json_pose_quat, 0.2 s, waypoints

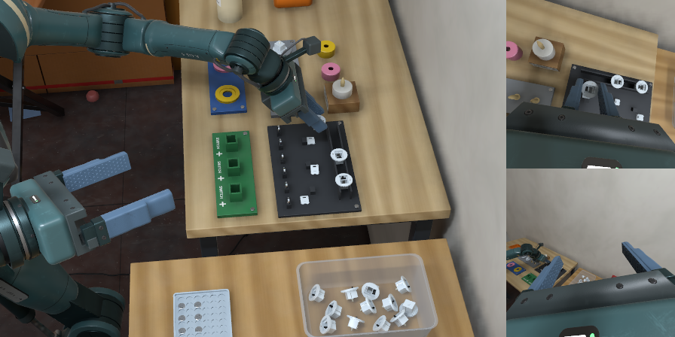R 402 -185 1280, 81 58 -7, 56 -74 37, 110. L 580 337 867, 58 10 -81, 17 -98 0, 29. Base. Camera 592 -748 1946, -8 66 -75, 100 9 -3
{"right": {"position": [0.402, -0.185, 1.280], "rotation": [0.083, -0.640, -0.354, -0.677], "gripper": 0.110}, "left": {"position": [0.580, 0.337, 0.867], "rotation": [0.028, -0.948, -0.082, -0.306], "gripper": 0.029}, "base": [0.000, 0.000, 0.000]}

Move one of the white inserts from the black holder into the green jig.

{"right": {"position": [0.401, -0.185, 1.280]}, "left": {"position": [0.525, 0.328, 0.871], "rotation": [0.028, -0.949, -0.082, -0.305], "gripper": 0.023}}
